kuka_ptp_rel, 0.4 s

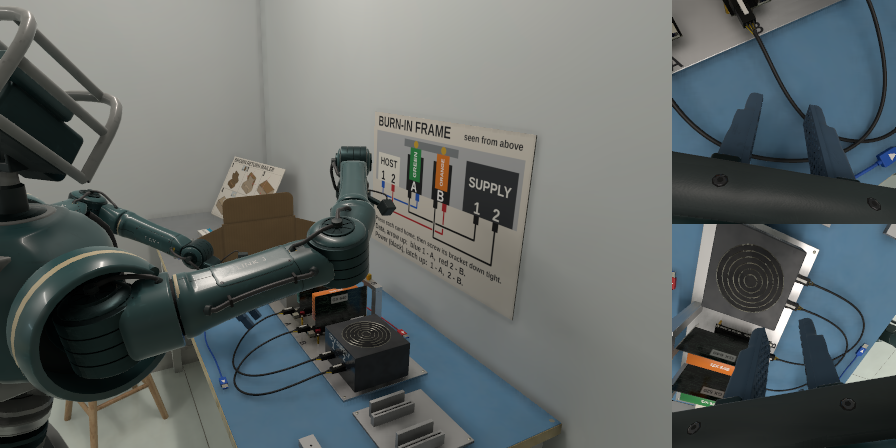R joints 99 24 -82 65 -88 105 117, 566 -163 289, -1 -1 -100, -97 -26 1, 26. L joints 81 49 -104 107 -102 32 1, 490 98 83, 32 -56 -77, -86 -50 0, 36. Torso joints 420. Base. Camera -122 -772 669, 69 66 -31, 69 -72 0

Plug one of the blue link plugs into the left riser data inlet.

L: PTP_REL {A1 -1.70, A2 -0.03, A3 1.63, A4 0.92, A5 15.92, A6 3.42, A7 -25.71}
